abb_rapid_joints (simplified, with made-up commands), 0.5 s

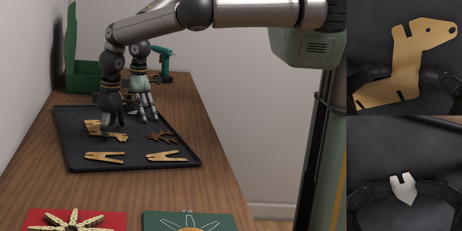R joints 90 25 -113 86 -67 1 31, 553 -144 5, 0 0 -100, -51 86 0, 29, tips 0 -25 129, 23 99 132, 0 21 130, -23 99 132. L joints 88 7 -116 56 -66 13 42, 638 88 4, 0 -1 -100, 17 99 -1, 33, tips 0 28 128, 23 -100 132, 0 -23 130, -23 -100 132. Torso joints 727. Base. Camera 588 1562 554, -9 -95 -30, -99 7 8
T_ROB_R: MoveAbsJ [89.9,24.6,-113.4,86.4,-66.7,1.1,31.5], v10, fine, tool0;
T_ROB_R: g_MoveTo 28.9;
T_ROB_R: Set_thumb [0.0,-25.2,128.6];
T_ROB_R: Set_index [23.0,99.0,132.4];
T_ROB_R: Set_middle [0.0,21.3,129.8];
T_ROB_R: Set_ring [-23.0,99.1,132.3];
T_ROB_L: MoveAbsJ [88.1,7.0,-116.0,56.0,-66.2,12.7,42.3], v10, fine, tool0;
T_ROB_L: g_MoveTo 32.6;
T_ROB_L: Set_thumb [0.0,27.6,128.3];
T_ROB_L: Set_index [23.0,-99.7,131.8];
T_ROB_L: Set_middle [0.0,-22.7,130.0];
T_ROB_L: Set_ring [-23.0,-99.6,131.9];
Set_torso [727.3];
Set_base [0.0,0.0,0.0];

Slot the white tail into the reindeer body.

T_ROB_R: MoveAbsJ [90.0,24.5,-113.4,86.4,-66.9,1.2,31.5], v10, fine, tool0;
T_ROB_R: g_MoveTo 12.3;
T_ROB_R: Set_thumb [0.0,-21.6,127.7];
T_ROB_R: Set_index [23.0,96.4,134.9];
T_ROB_R: Set_middle [0.0,15.9,129.1];
T_ROB_R: Set_ring [-23.0,95.9,134.5];
T_ROB_L: MoveAbsJ [88.1,6.8,-116.0,55.7,-66.4,12.7,42.3], v10, fine, tool0;
T_ROB_L: g_MoveTo 16.1;
T_ROB_L: Set_thumb [0.0,23.6,127.6];
T_ROB_L: Set_index [23.0,-92.5,137.5];
T_ROB_L: Set_middle [0.0,-17.9,128.2];
T_ROB_L: Set_ring [-23.0,-92.3,137.7];
Set_base [0.0,0.1,0.0];
